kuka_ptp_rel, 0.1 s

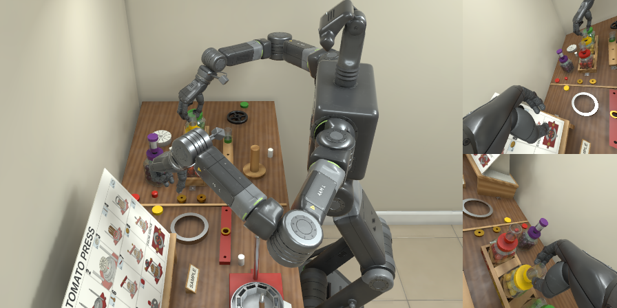R joints 73 53 -72 104 76 -59 10, 495 -177 199, -1 2 -100, 76 65 1, 23, tips 12 27 124, 23 65 125, 7 66 125, -10 43 56, -22 42 51. L joints 89 79 -68 111 99 -73 -1, 418 331 333, 0 0 -100, -82 57 0, 26, tips 14 -26 124, 24 -67 125, 6 -67 125, -10 -40 66, -22 -39 60. Torso joints 387. Base. Camera 111 1220 1191, 13 -77 -63, -99 -17 0

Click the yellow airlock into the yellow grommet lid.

R: PTP_REL {A1 -0.14, A2 0.05, A3 -0.04, A4 0.04, A5 -0.09, A6 0.13, A7 0.00}
R: GRIP(8.1)
R: SET_thumb({thumb_x 0.0, thumb_y 1.0, thumb_z -0.5})
L: GRIP(26.2)
